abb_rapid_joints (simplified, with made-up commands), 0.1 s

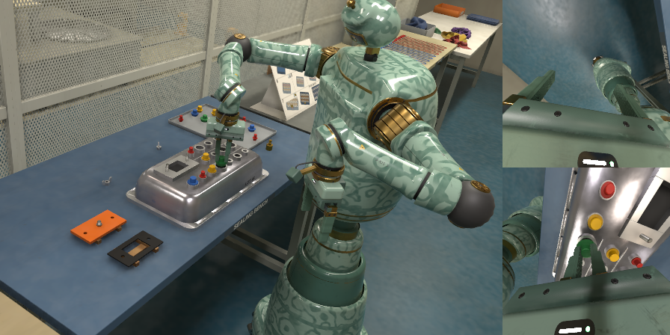R joints 97 22 -100 104 -120 96 -26, 426 -58 129, -1 0 -100, 98 -21 -1, 16. L joints 136 94 -121 136 137 -122 85, 294 383 211, 0 0 -100, 0 -100 0, 110. Torso joints 365. Base. Camera 729 1237 839, -26 -84 -48, -97 21 15
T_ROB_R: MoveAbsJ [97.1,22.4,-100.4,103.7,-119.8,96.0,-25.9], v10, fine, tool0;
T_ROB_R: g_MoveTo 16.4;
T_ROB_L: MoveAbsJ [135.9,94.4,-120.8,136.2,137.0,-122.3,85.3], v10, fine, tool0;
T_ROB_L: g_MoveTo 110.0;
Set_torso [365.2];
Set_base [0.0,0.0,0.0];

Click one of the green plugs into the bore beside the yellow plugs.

T_ROB_R: MoveAbsJ [96.7,22.2,-100.6,103.5,-120.0,95.7,-25.8], v20, fine, tool0;
T_ROB_R: g_MoveTo 0.0;
Set_base [0.1,0.0,0.0];
